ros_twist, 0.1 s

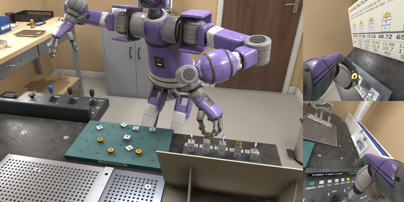R 350 -332 272, 0 0 -100, 95 -30 0, 96, tips 15 -12 123, 21 106 124, 4 106 125, -13 107 122. L 422 402 110, 0 -1 -100, -8 -100 0, 14, tips 15 -33 124, 24 -63 125, 6 -61 125, -10 -43 56. Camera 1225 640 695, -76 -44 -48, -50 87 -1

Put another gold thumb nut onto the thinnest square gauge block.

right_twist: {linear: {x: 0.000, y: 0.000, z: 0.000}, angular: {x: 0.00, y: 0.00, z: 0.00}}
right_gripper: {position: 0.096}
right_thumb: {thumb_x: 0.000, thumb_y: 0.000, thumb_z: 0.000}
right_index: {index_x: 0.000, index_y: 0.000, index_z: 0.000}
right_middle: {middle_x: 0.000, middle_y: 0.000, middle_z: 0.000}
right_ring: {ring_x: 0.000, ring_y: 0.000, ring_z: 0.000}
left_twist: {linear: {x: 0.003, y: -0.010, z: -0.017}, angular: {x: 0.00, y: 0.00, z: 0.00}}
left_gripper: {position: 0.000}
left_thumb: {thumb_x: 0.000, thumb_y: 0.000, thumb_z: 0.000}
left_index: {index_x: 0.000, index_y: 0.000, index_z: 0.000}
left_middle: {middle_x: 0.000, middle_y: 0.000, middle_z: 0.000}
left_ring: {ring_x: 0.000, ring_y: 0.000, ring_z: 0.000}
